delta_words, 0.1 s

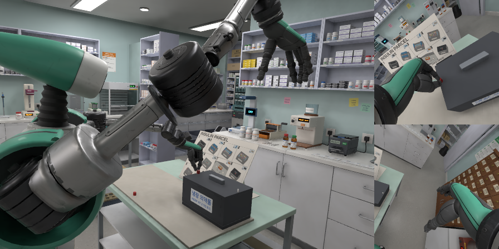R 237 -33 669, 0 100 0, 93 0 38, 96, tips 15 -12 123, 21 106 124, 4 106 125, -13 107 122, -28 104 102. L 56 355 1089, 17 98 0, -78 14 -61, 0, tips 15 -42 124, 16 -58 125, 6 -43 74, -10 -40 66, -21 -39 60. Base. Camera 523, 1 15 99, 100 -4 0

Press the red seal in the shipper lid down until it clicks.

L down 1 open 10t500512500i499493500m500500500r500500500l501500500 B500500500
